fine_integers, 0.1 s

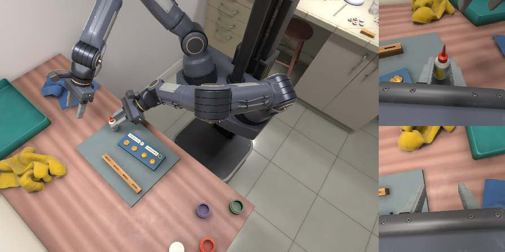R 579 -323 126, 53 -5 -85, -10 -100 0, 60. L 503 -218 64, 81 -36 -45, -41 -91 -1, 26. Base. Camera 681 280 841, -41 -30 -86, -66 75 5
57865,-32306,12621,29939,-1478,8579,6000,50349,-21804,6419,24507,-5307,15070,2562,0,0,0

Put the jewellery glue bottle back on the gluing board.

57863,-32310,12625,29940,-1479,8581,6000,50308,-21819,5550,24498,-5306,15074,2279,8,1,1
